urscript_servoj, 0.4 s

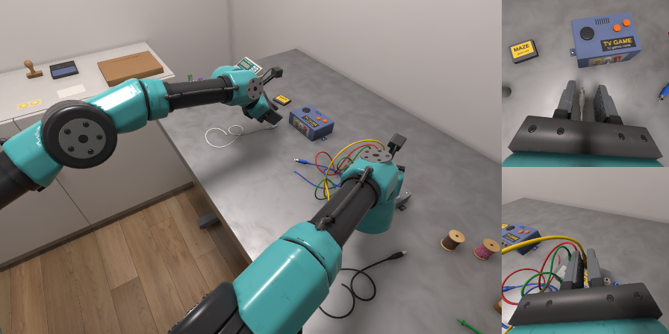R joints -7 77 25 54 12 96, 1013 -70 91, 90 38 -21, 41 -90 13, 10. L joints 0 70 32 -3 35 147, 973 270 59, 68 -22 -70, -40 -91 -11, 32. Camera 466 -251 567, 44 55 -72, 78 -63 0
servoj([-0.1240, 1.3517, 0.4287, 0.9465, 0.2139, 1.6673]) # right
rq_move(229) # right
servoj([0.0075, 1.2287, 0.5553, -0.0556, 0.6111, 2.5638]) # left
rq_move(167) # left

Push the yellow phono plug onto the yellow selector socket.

servoj([-0.1213, 1.3580, 0.4291, 1.0060, 0.1710, 1.7512]) # right
rq_move(255) # right
servoj([0.0118, 1.2381, 0.5462, -0.0666, 0.5938, 2.7318]) # left
